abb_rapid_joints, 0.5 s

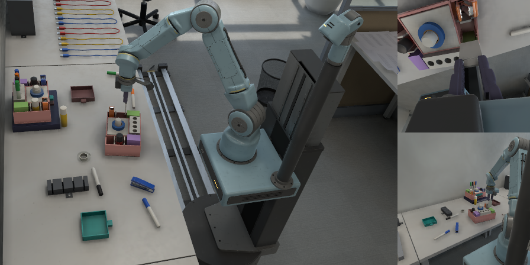R joints 50 32 26 109 -32 50 -16, 474 -241 164, 1 1 -100, -18 -98 -1, 21. Torso joints 477. Base. Camera 774 1123 1313, -32 -67 -67, -94 28 16
MoveAbsJ [49.9,31.9,26.4,108.8,-32.5,50.4,-15.6], vmax, fine, tool0;
g_MoveTo 20.9;
Set_torso [476.6];
Set_base [0.0,0.0,0.0];

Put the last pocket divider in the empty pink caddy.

MoveAbsJ [49.1,33.3,25.7,109.5,-33.7,48.4,-13.3], vmax, fine, tool0;
g_MoveTo 0.6;
Set_base [0.1,-0.1,0.0];
